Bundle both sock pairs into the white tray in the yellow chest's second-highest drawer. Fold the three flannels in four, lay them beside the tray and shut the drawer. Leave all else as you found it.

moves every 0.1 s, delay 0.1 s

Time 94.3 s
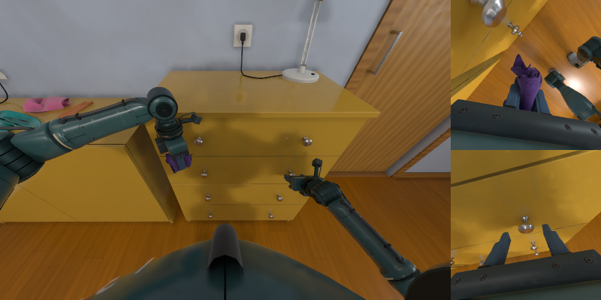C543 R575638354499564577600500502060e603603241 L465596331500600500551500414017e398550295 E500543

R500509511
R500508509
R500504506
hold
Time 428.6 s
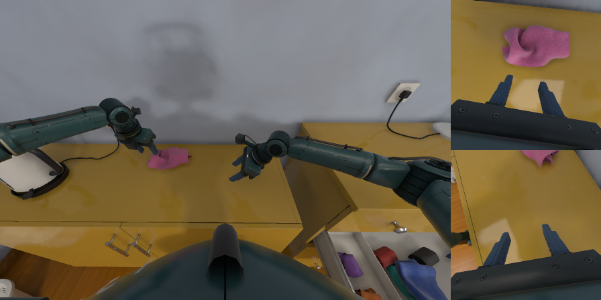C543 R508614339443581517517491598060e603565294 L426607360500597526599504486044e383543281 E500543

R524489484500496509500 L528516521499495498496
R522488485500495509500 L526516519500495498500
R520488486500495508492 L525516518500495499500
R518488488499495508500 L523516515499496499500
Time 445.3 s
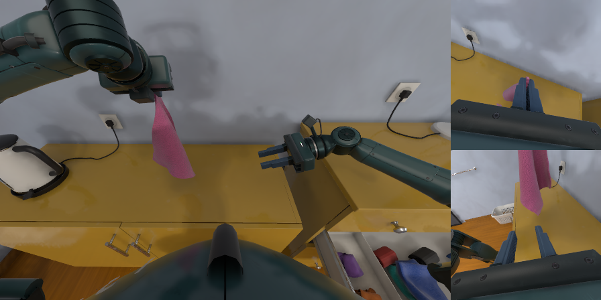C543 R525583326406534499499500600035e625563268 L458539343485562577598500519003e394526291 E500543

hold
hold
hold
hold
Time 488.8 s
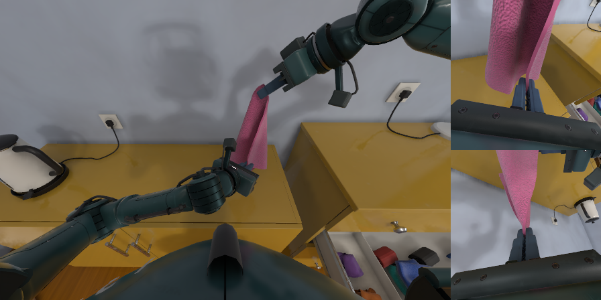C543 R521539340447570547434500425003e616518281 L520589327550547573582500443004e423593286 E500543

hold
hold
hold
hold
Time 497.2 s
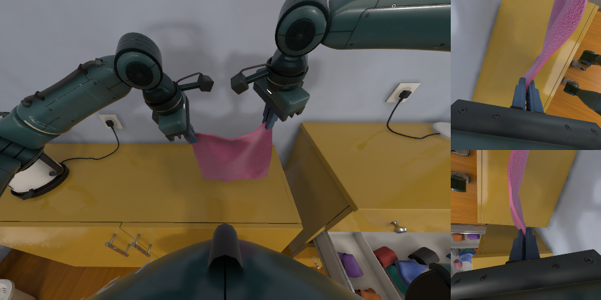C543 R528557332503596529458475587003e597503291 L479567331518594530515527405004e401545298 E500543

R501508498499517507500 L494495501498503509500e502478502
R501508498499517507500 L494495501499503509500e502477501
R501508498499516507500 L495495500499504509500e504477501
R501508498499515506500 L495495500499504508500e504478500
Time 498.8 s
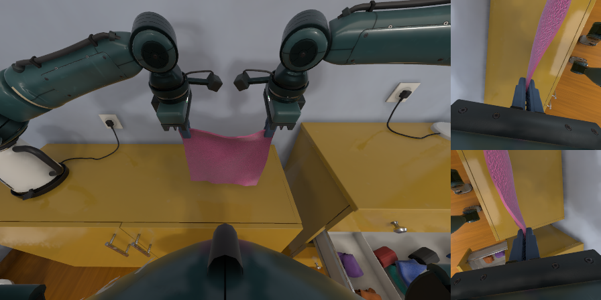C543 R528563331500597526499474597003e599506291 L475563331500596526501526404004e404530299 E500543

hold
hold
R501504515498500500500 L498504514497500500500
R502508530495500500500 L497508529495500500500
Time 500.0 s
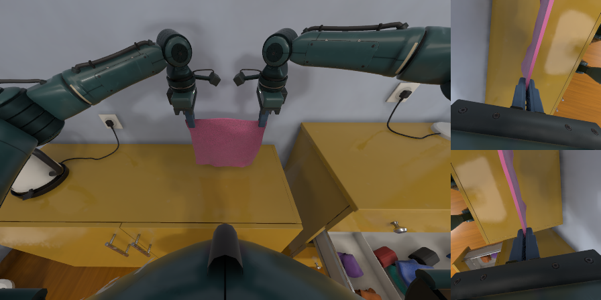C543 R529572356500599513499487599003e588515302 L474572355500599513501513401004e414535305 E500543

R503513507 L498513507
R502512504 L498513504
R502511498501501499500e503500498 L499511498501500501500
R503511492502501499500 L499510492502500501500e491502496
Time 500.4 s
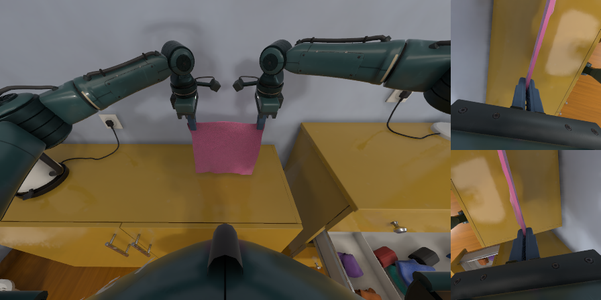C543 R529577358499599514499486599003e587517303 L474577358500599514501514401004e414537305 E500543

R502510486503500500500 L498510486502500501500
R502509484503500500500 L498509484502500500500
R502509483 L498510483502499500500
R502509483502501499500 L498510482503499501500
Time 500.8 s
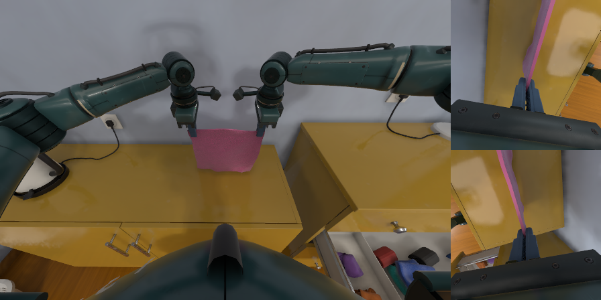C543 R529581354499598518499482598003e591517301 L474581353500599516501516401004e411539303 E500543

R502510482502501499500 L498510481
R502511480502500499500 L499511481502500501500
R502513479 L499513480
R502514478 L498514478
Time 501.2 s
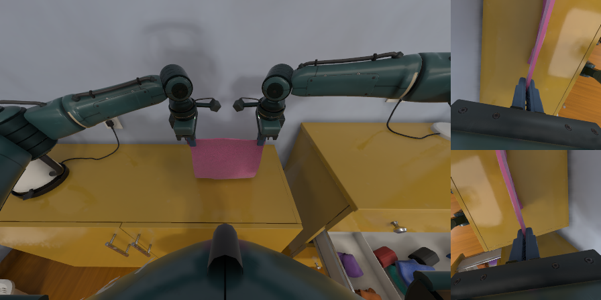C543 R529585346500598520499480598003e594517300 L474585346500598520501520402004e407542301 E500543

R502515476500501500500e506500496 L498515476
R502516475 L498517474
R502517475 L499517474
R501517475 L499517475
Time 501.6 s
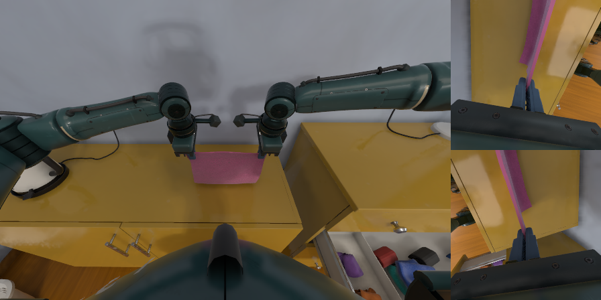C543 R530592337500598521499479598003e597518298 L474592336500598521501521402004e403545299 E500543

R501517475 L498517475e493504495
R501516475 L498516475e493505495
R502516475 L499516475e493508495
R502517475 L499517475e494510495
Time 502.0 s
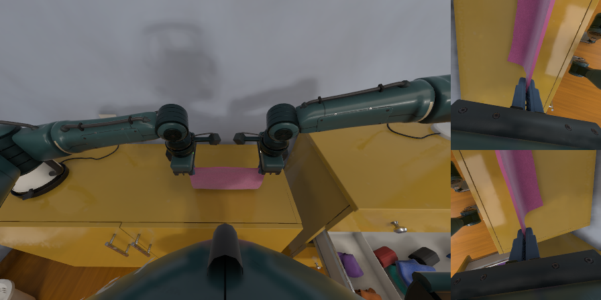C543 R529598326500598521499479598003e599520298 L474598326500598521501521402004e400548297 E500543

R501517474 L499517474e496509496
R501517474 L499517474
R501517474 L499517474
R501516475 L499516475
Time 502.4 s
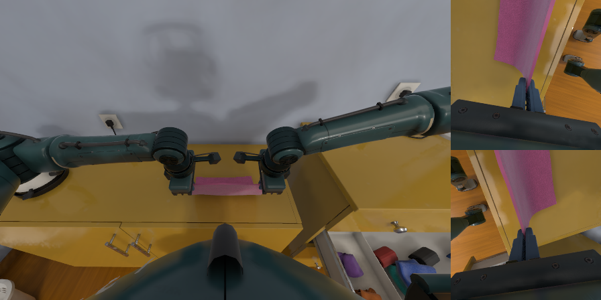C543 R530606316500598521499479598003e599523298 L474605315500598521501521402004e399552295 E500543

R501517474e497507504 L499516475
R501516475e494506505 L498516476
R501510484e497505503 L499510484
hold
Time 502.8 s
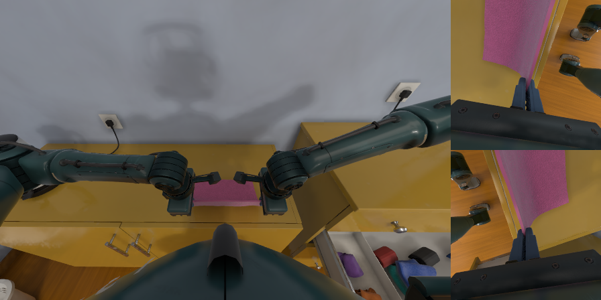C543 R530613306500598521499479598003e598527300 L474612305500598521501521402004e398556294 E500543

hold
R501499499
hold
R501499500 L498500500499500500500
R501500508496500499500 L498500508495500500500
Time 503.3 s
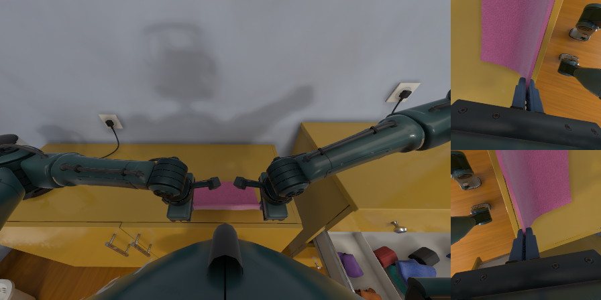C543 R530613304500598520499480598003e598527301 L474613304500598521501521402004e399557294 E500543

R500500516491500499500 L497500516491500501500
R500500519488500500500 L497501520489500500500
R500501519488500500500 L497501520488500500500
R499503518489500500500 L497503519489499500500
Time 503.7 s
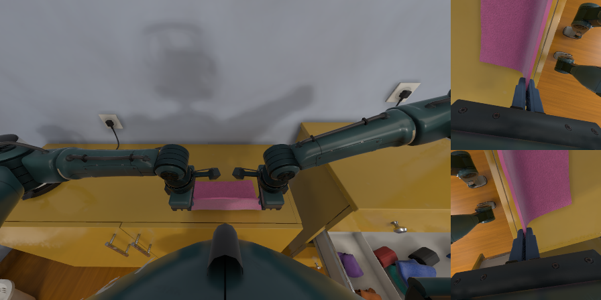C543 R529614310500599510499490599003e598527300 L474614309500600510501510400004e398556294 E500543

R499506518490500500500 L497506519490499500500
R500508518490500500500 L497508519491500500500
R501509518490500500500 L498509518491500501500
R501509518490500499500 L498509518490500501500
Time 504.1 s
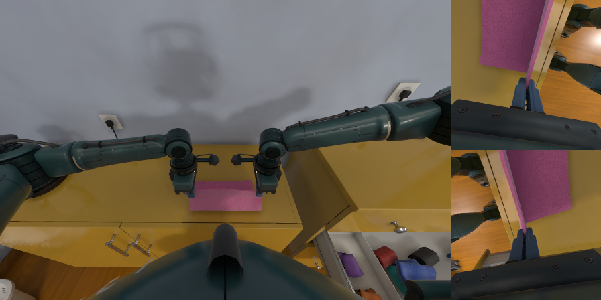C543 R528616318500600495499505600003e595530302 L473616318500600494501494400004e401557296 E500543

R501510518491500499500 L498510518490500500500
R500510517491500500500 L497510517491500500500
R501510516490500500500e486512507 L497510516491500500500
R501512515490500499500e484512507 L498511516491500500500
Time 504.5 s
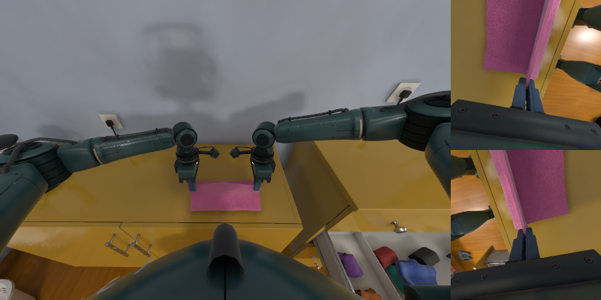C543 R528620326500598481499519598003e590536305 L472620325500598480501480402004e406559299 E500543

R501513514491500499500 L498513515491500501500
R501514513491500499500 L498514513492500501500
R502514513491500499500 L498514513492500501500
R502514511492500499500 L498514512492500500500
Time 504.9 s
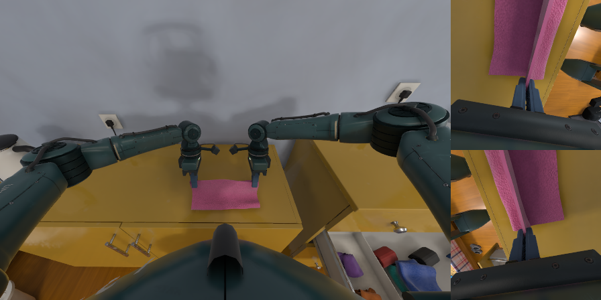C543 R527626333500594466499534594003e580545309 L472626332500594466501466406004e416562302 E500543

R502513511492500500500 L498513511492500500500
R502511510493500500500 L498511510493500501500
R502510509494500499500 L498510510494500501500
R502509509495500499500 L498509508495500501500
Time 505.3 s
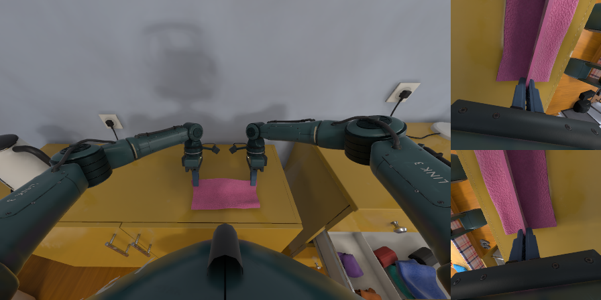C543 R527631337500590457499543590003e574550310 L472631336501590457501457410004e423564304 E500543

R501508508495500499500 L498508507496500501500
R502507508495500499500 L498508507496500501500
R502506507496500499500 L498507507496500501500
R502504504 L498504504
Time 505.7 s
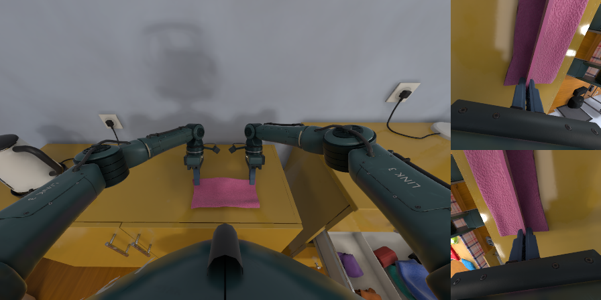C543 R527634341500587451499549587003e565556310 L472634339501587450501450413004e432566306 E500543

R502501502499500499500
L498500500
R502500500
R500500500500500500500
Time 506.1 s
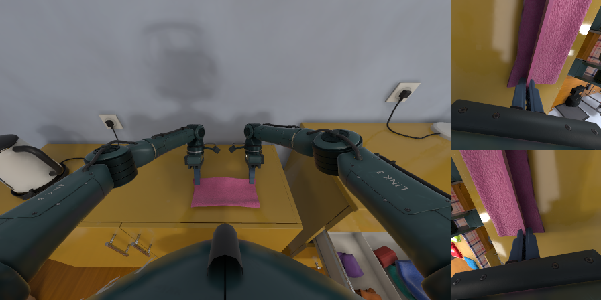C543 R527635342500586449499551586003e562558310 L472636340501586449501449414004e436567306 E500543

hold
L498500500499500500500
L499500500
R502500500500500500510 L499500500500500500505
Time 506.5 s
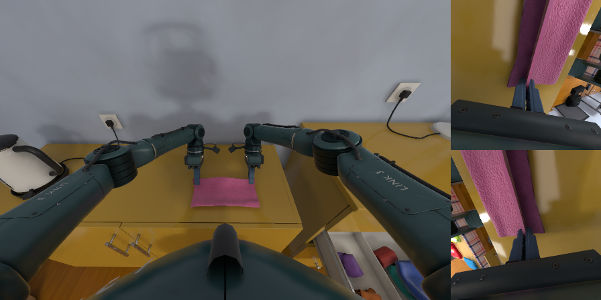C543 R527635342500586449499551586003e562558310 L472636341501586448501448414004e436567306 E500543

R502500500500500499506 L499499500
R501499500500500499506 L500499500500500501511
hold
R500500500
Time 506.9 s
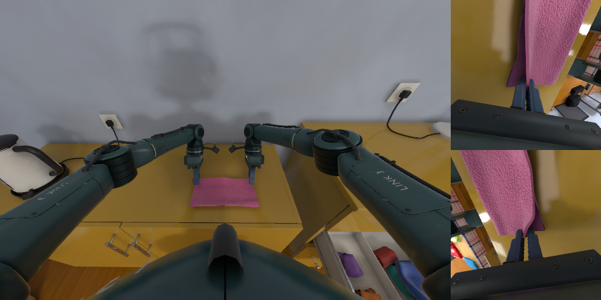C543 R527635342500586449499551586013e562558310 L472636341500586448501448414004e436567306 E500543

hold
hold
R501498503 L500498503501501500500
R503495507501500500500 L500495508502501500500
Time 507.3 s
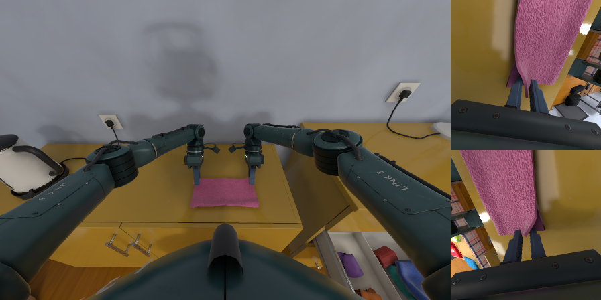C543 R527635342501586449499551586015e562558310 L472636341500586448501448414015e436567306 E500543

R503493510503499500500 L500493511503500500500
R501493510503499500500 L499493511503500500500
R500493510503500500500 L500493510503500500500
R500493510503500499500 L500493510503500500500
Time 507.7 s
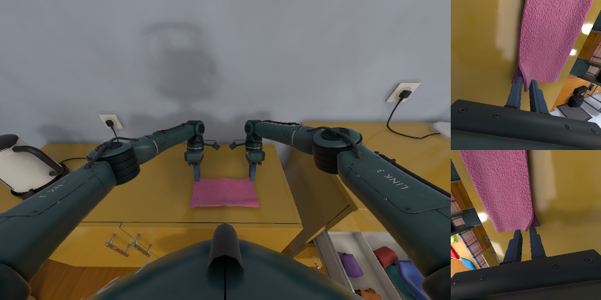C543 R528633345501588452499548588015e561557310 L471633344500587451501451413015e438565307 E500543

R500495507 L500495507503500500500
hold
hold
hold
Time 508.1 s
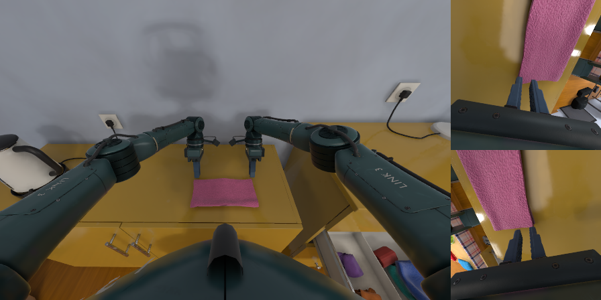C543 R528631348502589454499546589015e559556311 L471631347500589455501455411015e438563307 E500543

R499495500504505499504 L497493500504497500500
R497489499507509497507 L494485500508495501500
R495485499509511497500 L492480500510494502500
R495486499509510497503 L492481499510494502500
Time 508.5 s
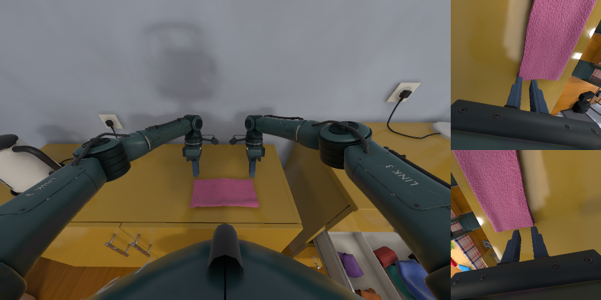C543 R527628348501592460508540591022e567550311 L470627347500592462505462408015e427561306 E500543

R495487499509511497500e519480499 L491482498510494502500
R494489498508511497503e513480499 L490482496510493502500e469488493
R493492497506512497500 L489483493509491501500e468488490
R491494496505514497503 L487484490508489500500
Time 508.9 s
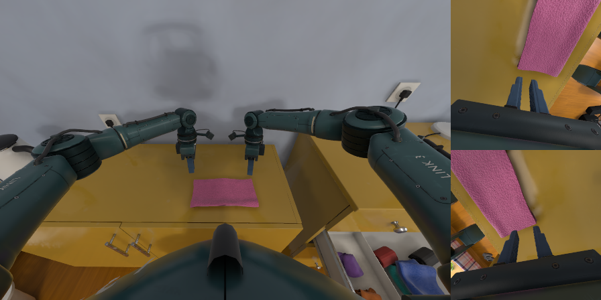C543 R525624347499596471522528593028e573544311 L466620346500597475514475404015e417557304 E500543

R490497495504516497500 L485485487508488500500
R489498494504516497504 L484485486508487501500
R489498494504515497500 L484486485507487501500
R489498495504515497503 L484486485507488500500
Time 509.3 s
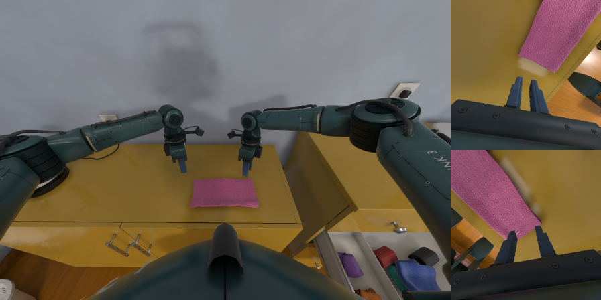C543 R521622345498598478543521588035e574541311 L460614341503599488531487406015e403554297 E500543

R489498495504515498500 L484486485508488501500
R489499494504515498503 L484486485508488501500
R490498494504515497500e497491500 L484485485508488501500
R489498494504515497504e493489501 L483485485508487500500
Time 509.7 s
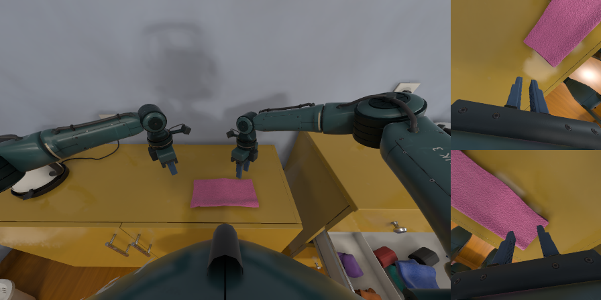C543 R516621343498599485563513577041e574538311 L453608335503600500548499412015e391551289 E500543

R489499494504516497500 L483486485508487500500
R489500494504516498500 L484487485507488501500
R489501494503516498500 L486488485506488499500
R489501494503516499503 L487489485506487497500
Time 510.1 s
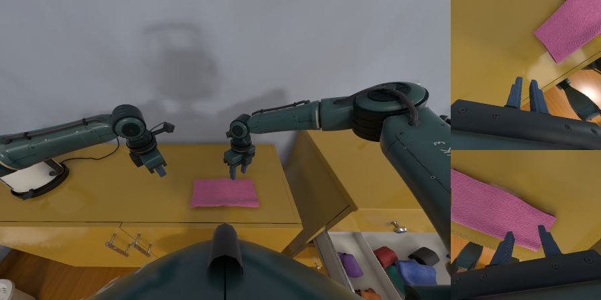C543 R511621340499600492581505559045e571534311 L446601328501599514565510425015e381548277 E500543

R488502493502517499500 L488491484506486497500
R488502493502517500500 L489491483506486497500
R488503493502517500500e489494501 L489491483506486496500
R488502493503517500504e489494501 L488491484506486496500
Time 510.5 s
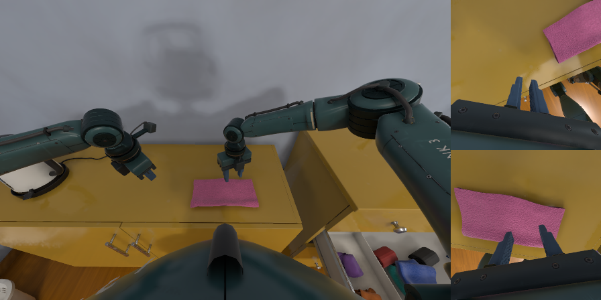C543 R507622337499600495592503540048e568533311 L441597322502597523578513439015e376547270 E500543

R487502493502517499500e488497501 L488491484506487497500
R488503494502517499500e488498501 L489490484506487497500
R488503494502516499500e489496500 L488491484506487496500
R489502494502515500500e489496500 L489492484506487496500
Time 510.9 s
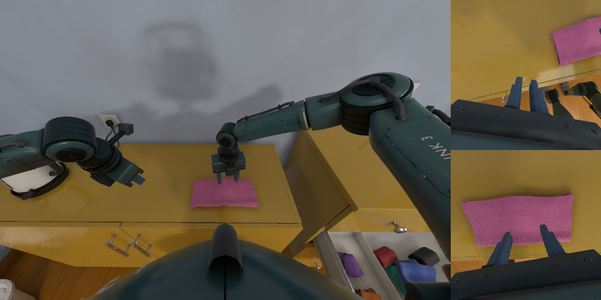C543 R502623334500600498599501515052e563531312 L436593315501595532589514457015e371544258 E500543

R493501496502510500500e493498500 L493495490504492498500
R498501499501504500503e498499500
hold
hold
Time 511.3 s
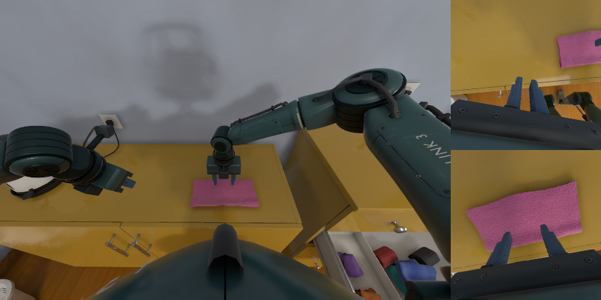C543 R499623333500600501600500500055e560530312 L433590310500592538594513469015e368543250 E500543

R500500499
hold
hold
hold
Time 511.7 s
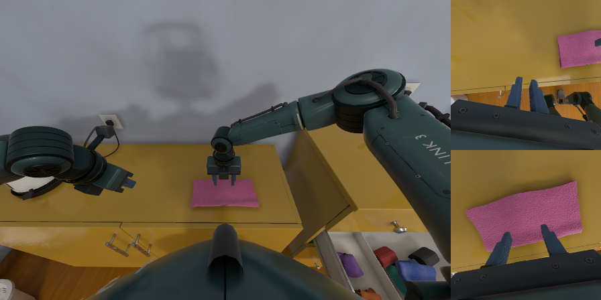C543 R499624332500600501600500501055e560530312 L433591310500593538594513469015e368543250 E500543

R499508501499499500500
R498517501499498500500
R498522501499497500500 L500500500
R499521502500497500500
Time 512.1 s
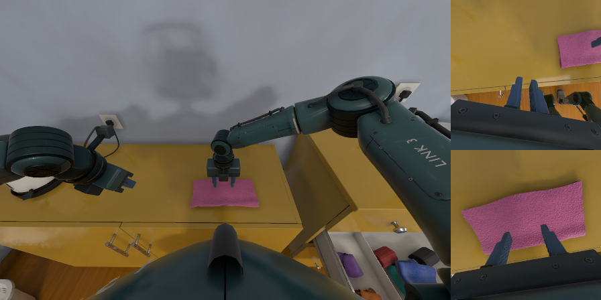C543 R498628333500600500600500503055e559533312 L433591310500593538594513469015e368543250 E500543

R500517501
R500513500
R500510500
R500509500
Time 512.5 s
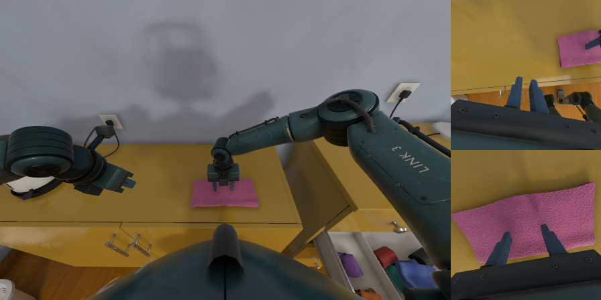C543 R498635333500600500600500505055e558538312 L433591310500593538594513469015e368543250 E500543

R500505500
hold
R500500500
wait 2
R500502500
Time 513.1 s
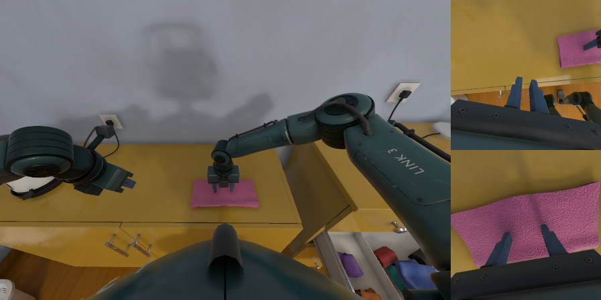C543 R498637333500600500600500505055e557540312 L433591310500593538594513469015e368543250 E500543

R500503500
R500504500
R500504500
R500504500
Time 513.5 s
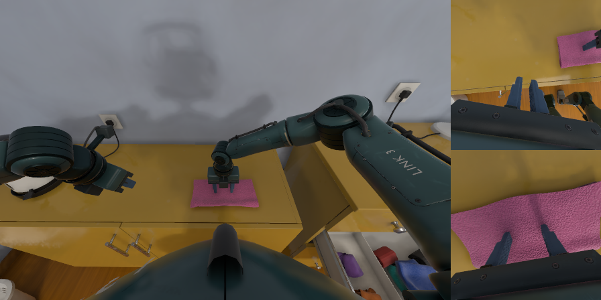C543 R498638333500600500600500505055e557541312 L433591310500593538594513469015e368543250 E500543

R500503500500500500492
R500503500
R500503500
R500504500
